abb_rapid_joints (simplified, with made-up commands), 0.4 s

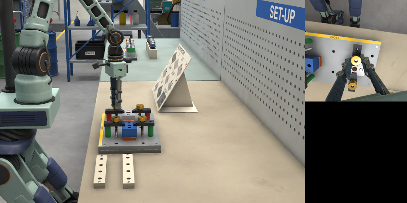R joints -69 20 -45 132 24 36 164, 333 169 108, 1 0 -100, -38 92 0, 30. Torso joints 348. Base. Camera 347 -1526 630, 8 95 -29, 100 -8 1
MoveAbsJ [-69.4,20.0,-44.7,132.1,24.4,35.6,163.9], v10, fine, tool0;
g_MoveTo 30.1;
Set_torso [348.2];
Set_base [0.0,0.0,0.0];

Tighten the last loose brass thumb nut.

MoveAbsJ [-68.3,19.6,-43.4,132.1,23.5,35.3,160.0], v20, fine, tool0;
g_MoveTo 41.2;
Set_base [0.2,0.0,0.0];
